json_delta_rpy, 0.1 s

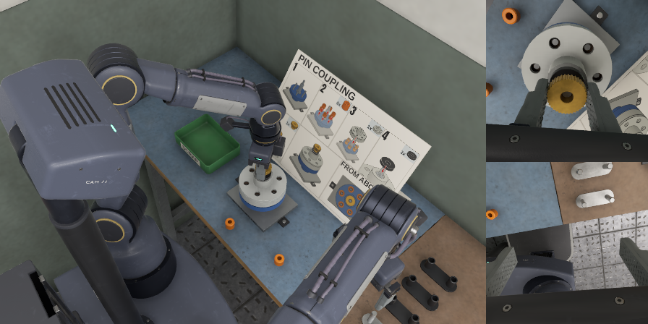R 351 -230 276, 0 0 -100, 0 -100 0, 110. L 410 137 151, 0 0 -100, 77 63 0, 39. Base. Camera -32 -420 1133, 34 49 -80, 82 -57 0

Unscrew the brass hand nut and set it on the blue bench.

{"left": {"position": {"x": -0.4, "y": -0.5, "z": -0.4}, "rotation": {"roll": 0.0, "pitch": 0.0, "yaw": 8.1}, "grip": 0.22}}
